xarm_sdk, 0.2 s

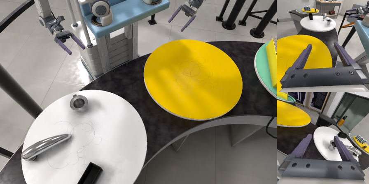R 424 -413 302, 95 22 -23, 29 -89 35, 80. L 573 145 316, 20 -90 -38, -95 -28 16, 80. Camera 1213 -550 1085, -43 29 -86, 55 83 1
right.set_servo_cartesian([424.2, -412.8, 301.8, 123.3, -65.5, 72.3])
right.set_gripper_position(850)
left.set_servo_cartesian([572.8, 145.5, 315.6, 157.5, -65.5, -53.1])
left.set_gripper_position(850)

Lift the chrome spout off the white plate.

right.set_servo_cartesian([434.5, -425.3, 298.5, 127.0, -68.5, 66.0])
left.set_servo_cartesian([572.8, 145.4, 315.6, 157.5, -65.5, -53.1])
